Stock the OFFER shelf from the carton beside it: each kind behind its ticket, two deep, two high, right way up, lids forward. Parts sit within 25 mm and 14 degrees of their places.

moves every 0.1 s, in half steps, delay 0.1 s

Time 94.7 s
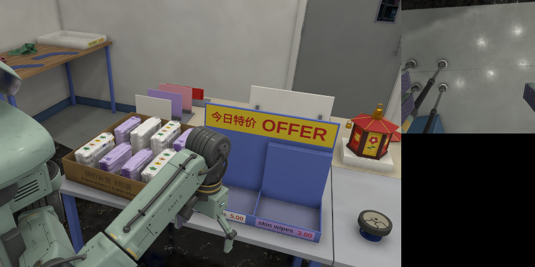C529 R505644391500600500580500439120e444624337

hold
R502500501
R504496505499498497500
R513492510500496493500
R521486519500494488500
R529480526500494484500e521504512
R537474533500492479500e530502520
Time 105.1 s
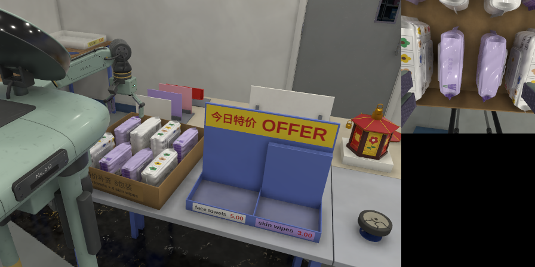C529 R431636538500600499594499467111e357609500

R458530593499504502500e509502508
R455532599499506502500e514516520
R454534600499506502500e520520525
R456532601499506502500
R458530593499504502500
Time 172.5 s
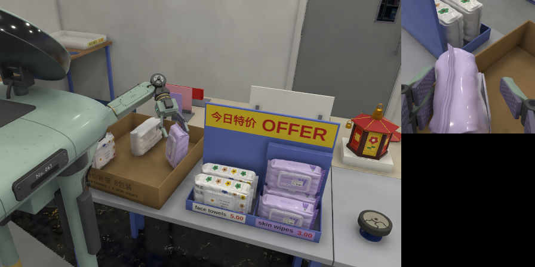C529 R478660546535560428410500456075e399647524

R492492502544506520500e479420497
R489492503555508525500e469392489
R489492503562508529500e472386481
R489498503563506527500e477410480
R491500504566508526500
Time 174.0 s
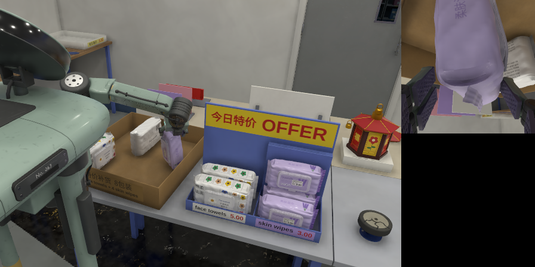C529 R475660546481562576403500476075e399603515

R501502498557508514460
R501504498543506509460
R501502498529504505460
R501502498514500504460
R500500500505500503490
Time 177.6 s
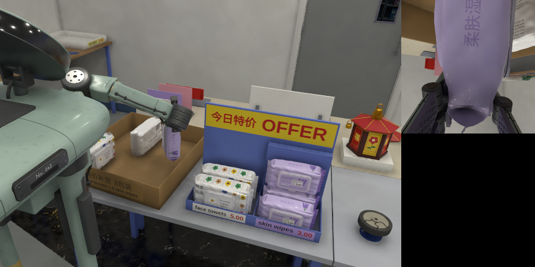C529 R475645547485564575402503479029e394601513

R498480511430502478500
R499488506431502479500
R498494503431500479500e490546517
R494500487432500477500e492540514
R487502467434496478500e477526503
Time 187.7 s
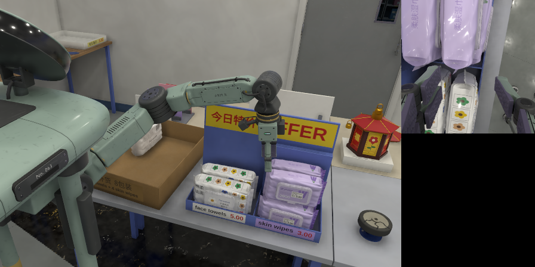C529 R555637464515599504479508402064e467606493

R453504517499490502500
R426506529499484502500
R404508535498478503500e421494556
R391508541498474503500e408490556
R383508543499472506500e400494553
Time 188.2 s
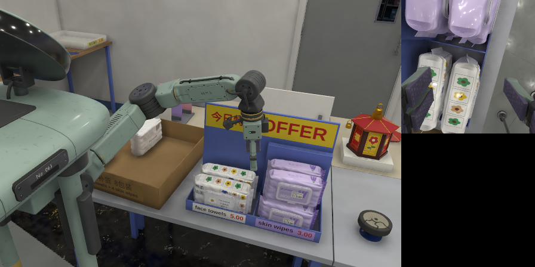C529 R538638470513599506493507401087e450606506

R381510542499472506500e400500546
R380510544496470507500e396502540
R380508544496470507500e392506535
R383508543497472505500e392510528
R380510544497472505500e387512520
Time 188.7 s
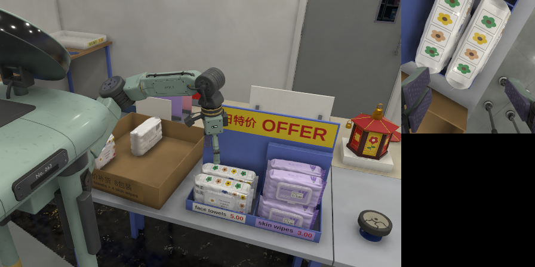C529 R508641481509599507518505402087e422607516

R380510544496472507500e384514514
R383510543496472507500e386516506
R380510544497472505500e381522498
R380510544497472505500e366500476
R380508544497472505500e362496462
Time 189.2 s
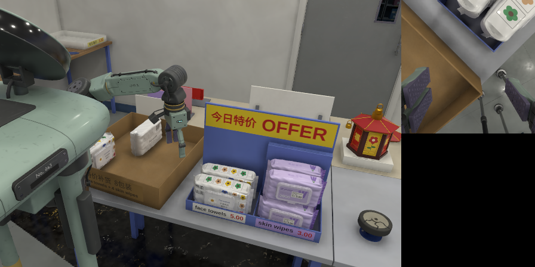C529 R477643493504600506542504409087e390610516

R381508542495472504500e374508458
R380510544495472504500e370502441
R383510543495472504500e379502433
R380508544497470505500e385490415
R380508544495472504500e397500415
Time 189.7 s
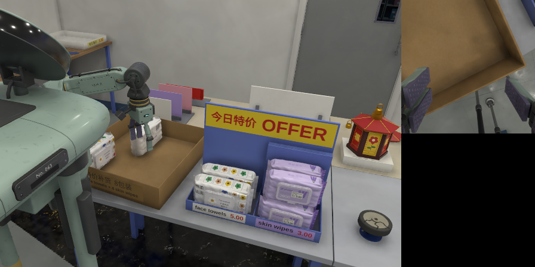C529 R446646504500600503564502423087e356611500

R384510542496472502500e408500410
R384510542496472502500e420502410
R383508543496472502500e434502414
R383508543496474502500e447494412
R386510543496474502500e456496420
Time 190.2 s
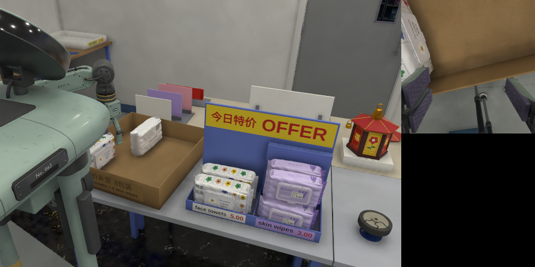C529 R415648515499600498581500442087e336612477

R392508539498474503500e467510442
R403508536496476502500e478500450
R428506528499482502500e491480456
R451504518499488502500e496478467
R476500509
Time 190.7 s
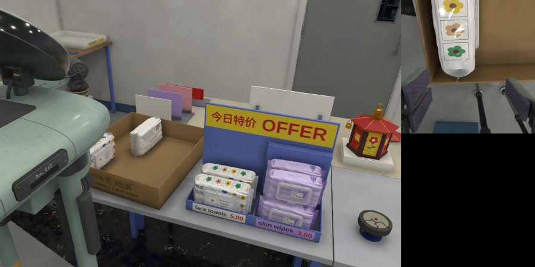C529 R391650524499600495591499459087e330610464

hold
hold
hold
hold
hold
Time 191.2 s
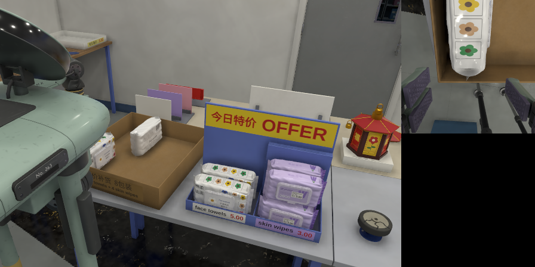C529 R389650525498600495592500460087e330610463

hold
R502524501
R503550502500498500500
R503574502
R502584501e490532501
R503582499
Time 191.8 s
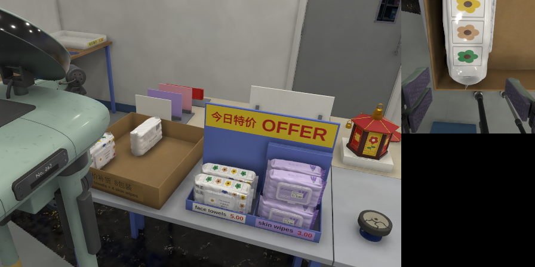C529 R390662525498600495592500461087e328616464

R501572498
R503564499
R503560499502500501460
R503552499502500501460
R503542499500500500460e496514500
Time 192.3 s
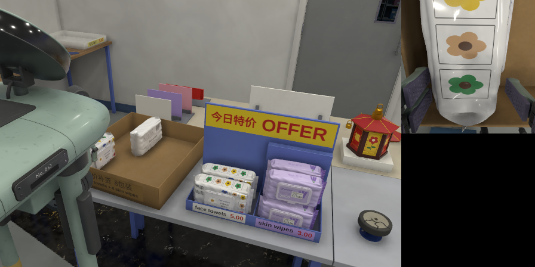C529 R390680525498600495592500461084e326624465

R500526500500500500460
R500508500500500500462
hold
hold
hold
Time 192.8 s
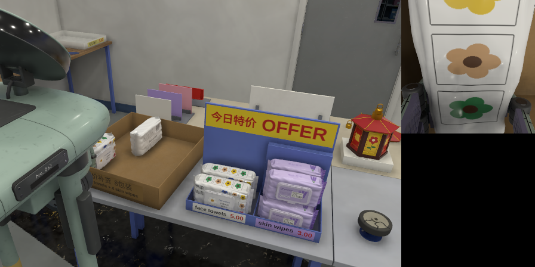C529 R390684525498600495592500461052e326625465

hold
hold
hold
hold
R500482500506498494493
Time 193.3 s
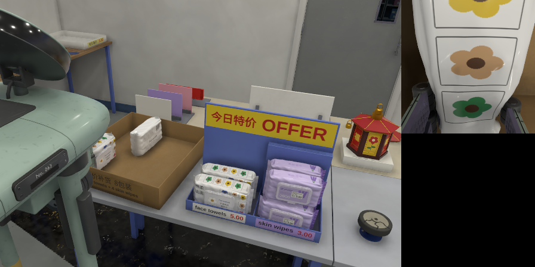C529 R390684525498600495592500461042e326625465

R500458500509496489504
R500426500509498489500
R502398501507498492500e502464480
R503382499505502496500e510448490
R507378495503508499500e516446500
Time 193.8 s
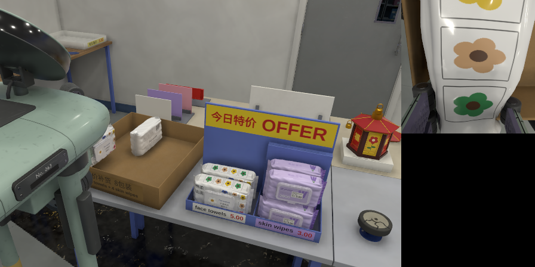C529 R390666525505600501593496463043e326619460

R527398481502528501500e518458513
R551422467502548501500e518472524
R570456459502560501500e518490538
R579478460502566501500e520498549
R588490463502566501500e527500562
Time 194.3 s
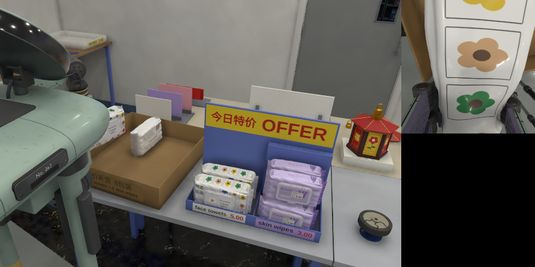C529 R402646518504600501573498432043e331612467

R593492466502560501500e535494568
R601492468502554501500e545486574
R607492471501548498500e557478574
R613494473501540498500e568472574
R619492474503536499500e580464574
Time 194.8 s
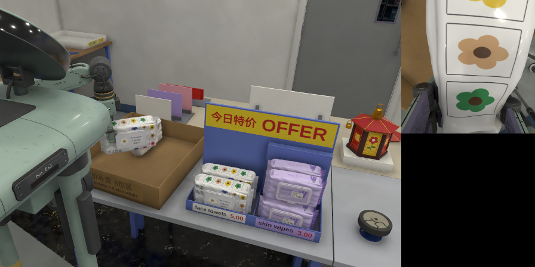C529 R428644509502600501532500405042e345607487

R620492477504528498500
R622490476502524497500e603488582
R621490478502520497500e609496579
R625492480504518498500e624508578
R628492479504516498500e628500562
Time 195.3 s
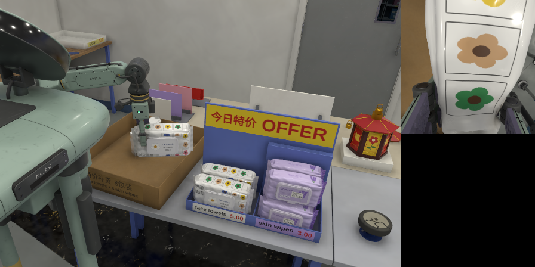C529 R460642503502600503508503400042e374602507

R626492478502516497500e626494542
R626490478504518498500e635506538
R627492481504518498500
R622496485502516497500
R615496492503514495500
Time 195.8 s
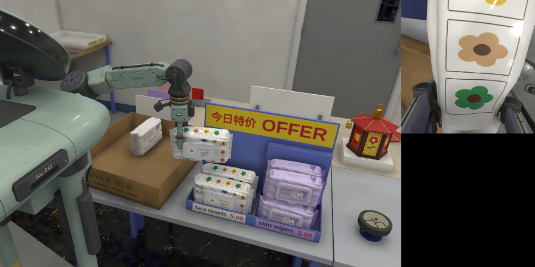C529 R496640497502600505491505401042e409602515

R601506509503512495500e588500495
R583518529502510497500e566508497
R550534538e532518505
R523546536
R506548526
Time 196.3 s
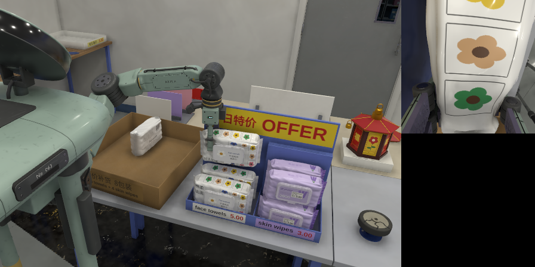C529 R514645501504600505483506402042e425605515

R500546512
R499538502
R499530502
R499516502
R500508500500500500523
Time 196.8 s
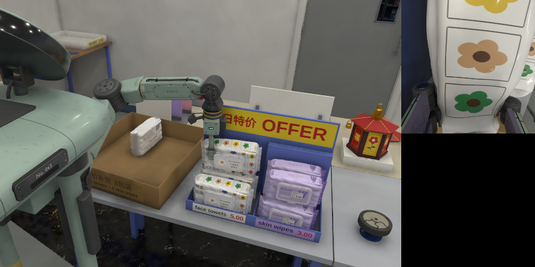C529 R514655503505600506483506402042e424610517

R500506500
R500506500
hold
hold
hold
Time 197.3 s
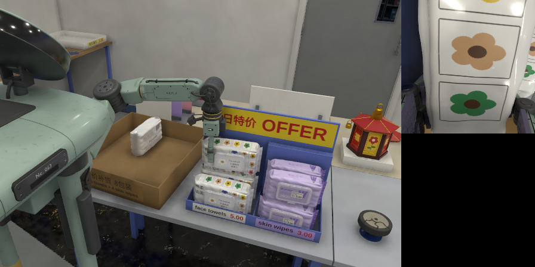C529 R514656503505600506483506402066e424610517

hold
hold
R500498500
R499486502
R499472502e500482493
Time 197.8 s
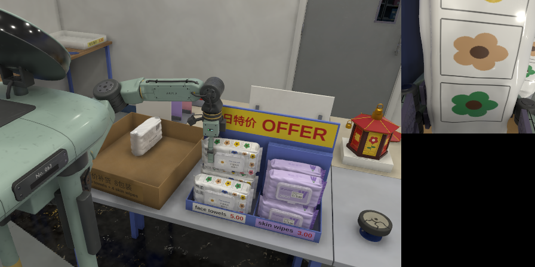C529 R514655503505600506483506402066e424610517

R499464502e499476490
R500460500
R500462500
R500462500
R499464502
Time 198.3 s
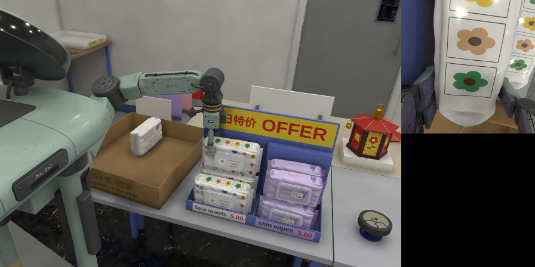C529 R514645503505600506483506402065e424605515

R500462500
R498458492
R494454483e499472486
R491456479
R491462479
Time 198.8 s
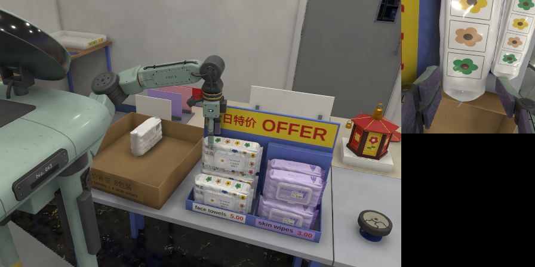C529 R513634500505600506483507402066e425599512

R495480485
hold
hold
hold
hold
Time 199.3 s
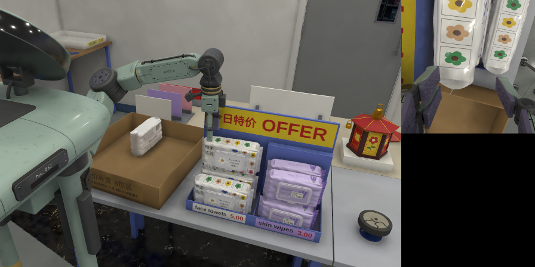C529 R512632498505600506483507402066e425598512

hold
hold
hold
hold
hold
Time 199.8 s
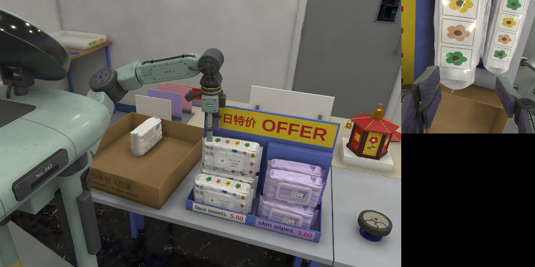C529 R512632498505600506483507402066e425598512

hold
hold
hold
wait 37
R479504509501510503522
R455508518502522508500
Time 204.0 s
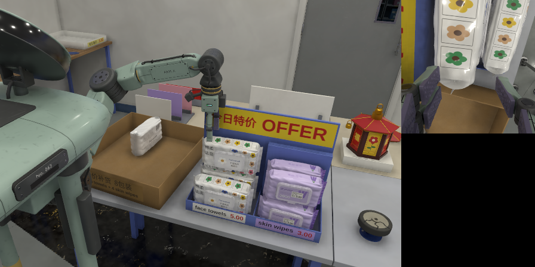C529 R509632499503600506479507403068e424599512

R428514528504534514500e453512514
R408518535505544519500e441516514
R397520542506550522500e429520515
R390522550509556524500e423526513
R391522557513558521500e415516504
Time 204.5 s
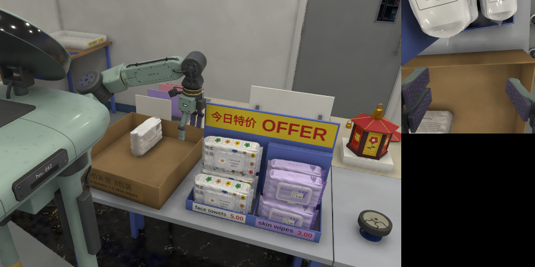C529 R484637510491599514438506421088e407604516

R395522566516560521500e405500489
R403520573517560519500e404504486
R410522580520558518500e401498475
R416524590521560516500e397506471
R423520594523558513500e399528474
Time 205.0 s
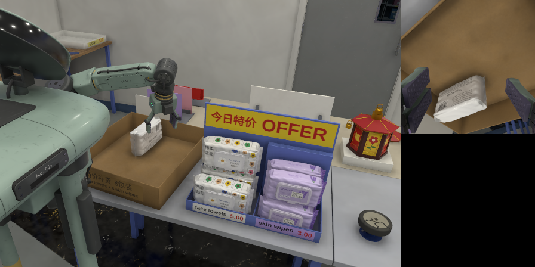C529 R462643529489593534408504460088e381605511

R431520596523558508500e402552478
R435520601524558507500e402564474
R436522604525558505500e403570465
R438520603524556502500e408574459
R445518595523554500500
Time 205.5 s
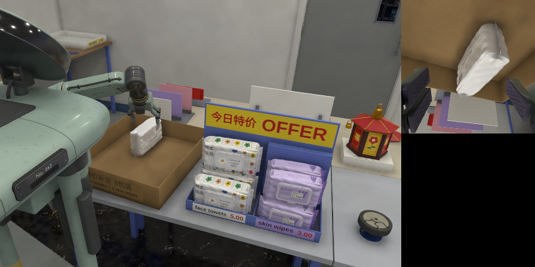C529 R445648555507584554401501511088e355622504

R451516585520548498500
R463512564515536497500
R475508543511524497500
R490504522
hold
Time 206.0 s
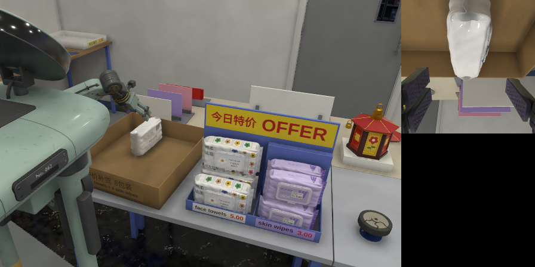C529 R436651570525577559408500540088e345636497

hold
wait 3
R500500500
hold
R499506495
R491518479
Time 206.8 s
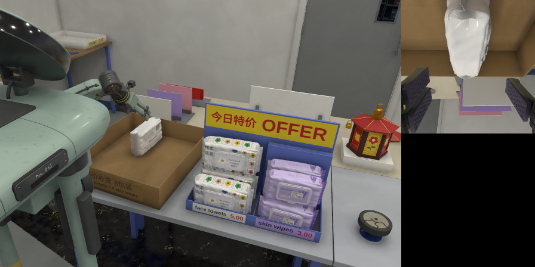C529 R436651570525577559408500539088e344636497

R483536461
R473554438
R473566434
R484576456e467540458
R497574489
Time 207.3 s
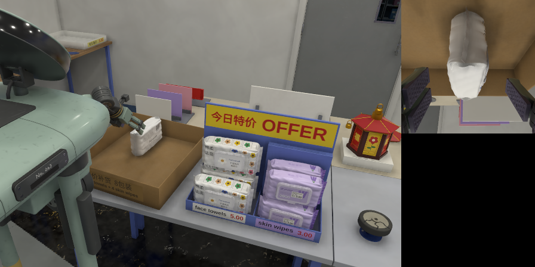C529 R431667557525576560408500539088e336646487

R506566517
R513552530
R515546534
R515544534500500500460
R513538530500500500460
